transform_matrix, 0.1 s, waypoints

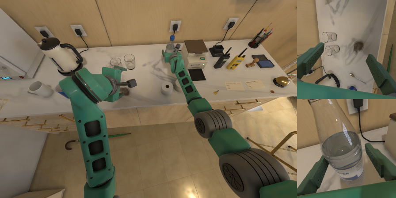R 828 -447 93, 90 -30 -31, -32 -95 0, 86. L 562 -28 258, 54 -35 -77, -62 46 -64, 104. Base. Camera 258 -25 652, 41 -18 -90, -40 -92 0
right matrix: 0.293 -0.322 0.900 0.828 -0.105 -0.947 -0.305 -0.447 0.950 -0.005 -0.311 0.093; gripper: 0.086
left matrix: -0.573 -0.618 0.538 0.562 -0.819 0.456 -0.349 -0.028 -0.030 -0.640 -0.768 0.258; gripper: 0.104
base: 0.000 0.000 0.000

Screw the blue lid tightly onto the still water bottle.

right matrix: 0.295 -0.322 0.900 0.794 -0.104 -0.947 -0.305 -0.432 0.950 -0.004 -0.313 0.102; gripper: 0.104
left matrix: -0.573 -0.619 0.538 0.561 -0.819 0.456 -0.349 -0.027 -0.030 -0.640 -0.768 0.258
